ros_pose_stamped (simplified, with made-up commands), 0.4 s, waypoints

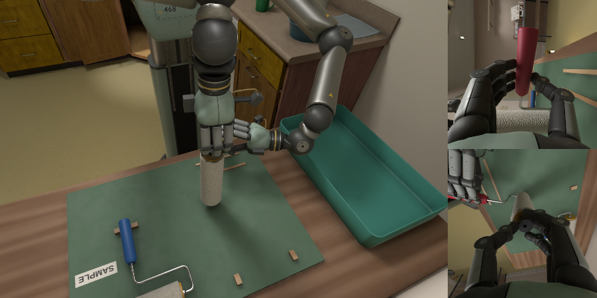R 565 -81 242, 4 -2 -100, 99 -15 4, 21, tips 0 -15 144, 23 9 144, 0 23 148, -23 10 144. L 443 -20 126, -45 -89 -5, 3 4 -100, 21, tips 0 22 144, 23 -17 146, 0 -17 146, -23 -17 146. Base. Camera 949 -224 677, -62 27 -74, 37 93 3
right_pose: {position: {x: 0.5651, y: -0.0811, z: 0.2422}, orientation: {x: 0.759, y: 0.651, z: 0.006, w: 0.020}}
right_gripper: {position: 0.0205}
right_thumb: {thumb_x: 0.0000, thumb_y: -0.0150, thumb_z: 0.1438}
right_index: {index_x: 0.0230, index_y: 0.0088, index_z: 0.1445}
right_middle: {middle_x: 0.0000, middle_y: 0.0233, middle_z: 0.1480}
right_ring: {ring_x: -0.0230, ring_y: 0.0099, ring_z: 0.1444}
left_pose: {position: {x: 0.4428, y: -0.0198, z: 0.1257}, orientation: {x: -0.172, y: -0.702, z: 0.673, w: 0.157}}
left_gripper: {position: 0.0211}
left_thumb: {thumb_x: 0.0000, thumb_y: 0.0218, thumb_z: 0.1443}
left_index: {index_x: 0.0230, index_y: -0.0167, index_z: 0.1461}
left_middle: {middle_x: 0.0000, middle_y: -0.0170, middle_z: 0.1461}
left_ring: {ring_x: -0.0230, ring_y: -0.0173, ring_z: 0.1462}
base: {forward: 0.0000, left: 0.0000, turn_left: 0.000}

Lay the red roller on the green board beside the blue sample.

right_pose: {position: {x: 0.5643, y: -0.0808, z: 0.2425}, orientation: {x: 0.750, y: 0.661, z: 0.006, w: 0.020}}
right_gripper: {position: 0.0209}
right_thumb: {thumb_x: 0.0000, thumb_y: -0.0160, thumb_z: 0.1438}
right_index: {index_x: 0.0230, index_y: 0.0095, index_z: 0.1445}
right_middle: {middle_x: 0.0000, middle_y: 0.0246, middle_z: 0.1480}
right_ring: {ring_x: -0.0230, ring_y: 0.0104, ring_z: 0.1443}
left_pose: {position: {x: 0.4431, y: -0.0200, z: 0.1258}, orientation: {x: -0.171, y: -0.703, z: 0.672, w: 0.158}}
left_gripper: {position: 0.0062}
left_thumb: {thumb_x: 0.0000, thumb_y: -0.0094, thumb_z: 0.1292}
left_index: {index_x: 0.0230, index_y: -0.0007, index_z: 0.1400}
left_middle: {middle_x: 0.0000, middle_y: 0.0011, middle_z: 0.1388}
left_ring: {ring_x: -0.0230, ring_y: 0.0007, ring_z: 0.1392}
base: {forward: 0.0000, left: -0.0001, turn_left: 0.000}
